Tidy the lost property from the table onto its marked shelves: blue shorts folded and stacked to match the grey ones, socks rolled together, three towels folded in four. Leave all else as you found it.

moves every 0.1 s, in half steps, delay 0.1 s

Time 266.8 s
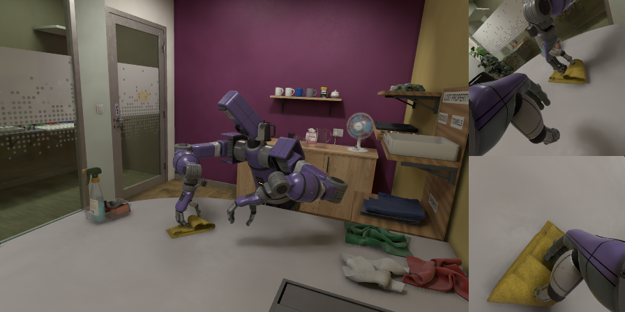C513 R458643546537589526426545450053t515513624i522581626m503581625r488581622e435583618 L511626511483598502597517485047t515484625i521422626m504422626r488421621e608597532

R505498502t500498500i500502500m501502500r500502500
R505498502499500503500t500494500i500506500m500505500r500506500
R506498504499500503500t500498500i500502500m500502500r500502500
R506498504497500503500t500494500i500506500m500506500r500506500
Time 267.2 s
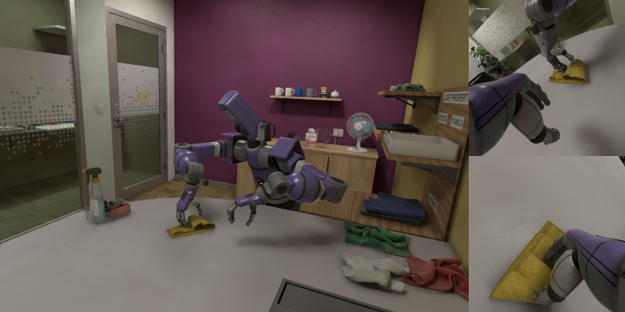C513 R459643546536590524426543449061t515509624i521585626m504585625r488585622e435583619 L511626511483598502597517485047t515484625i521422626m504422626r488421621e608597532

R503498503497500503500
R503498501
hold
hold
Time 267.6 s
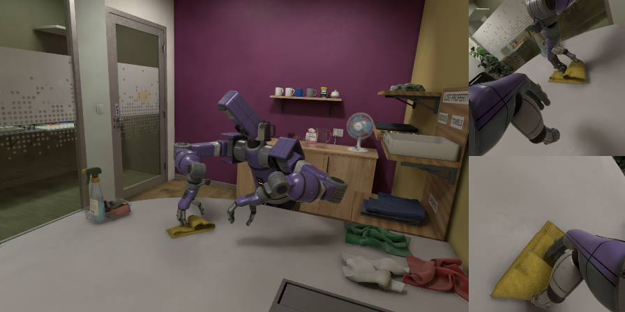C513 R460642547534591523425541448072t515503624i521591626m504591625r488591622e434583620 L511626511483598502597517485047t515484625i521422626m504422626r488421621e608597532

hold
R504496501494500508500
R509494501487498517500
R511492502484498521500
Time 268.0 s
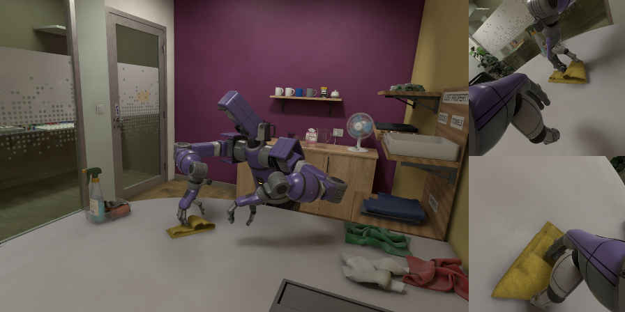C513 R461642547530593520423536447072t515503624i521591626m504591625r488591622e434582620 L511626511483598502597517485047t515484625i521422626m504422626r488421621e608597532

R511492502485498522500t500499500i500501500m500501500r500501500
R511494502486498522500
R511494502486498520500e503484497
R511494502486498520500
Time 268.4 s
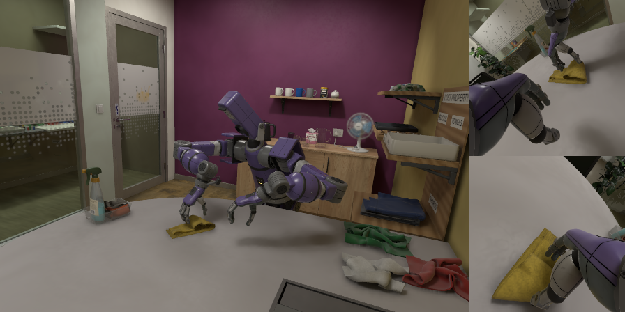C513 R463641547514599510420517443074t515502624i521591626m504592625r488592622e434580620 L511626511483598502597517485047t515484625i521422626m504422626r488421621e608597532

R511496502484498521500
R510502505485498522500
R512508509485496522500
R514512510483496523500
